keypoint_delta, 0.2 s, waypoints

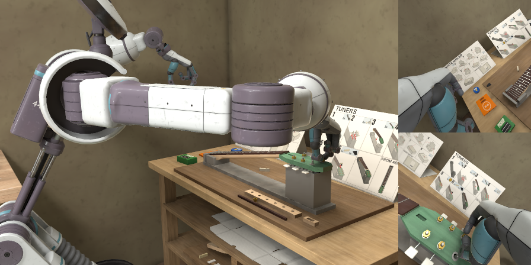R 381 396 1244, -1 100 0, 80 1 60, 0, tips 24 44 133, 27 71 136, 9 54 85. L -82 215 1881, 1 100 0, -94 0 -35, 42, tips 22 -16 147, 21 -101 148, 9 -55 93. Base. Camera 566, -1 23 97, 100 4 0

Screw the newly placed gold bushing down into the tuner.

R498501500497500506503500493t501506498i501493497m500500497 L500500500t499499500i500500500m500500499 B500500500
